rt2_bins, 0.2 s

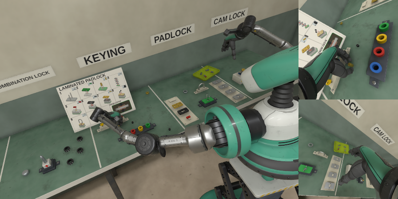R 561 -109 1164, 0 0 -100, 100 0 0, 96, tips 15 -12 123, 21 106 124, 4 106 125, -13 107 122, -28 104 102. L 478 630 889, 1 0 -100, -83 55 -1, 21, tips 15 -29 124, 24 -65 126, 6 -64 125, -10 -41 66, -22 -39 60. Camera -357 510 1701, 78 -9 -62, -22 -97 -13

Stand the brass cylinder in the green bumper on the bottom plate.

0 128 128 128 128 128 128 0 128 128 128 128 128 128 128 128 128 128 128 128 128 128 128 128 128 128 128 128 128 216 128 125 128 128 130 128 128 131 128 128 128 128 128 128 128
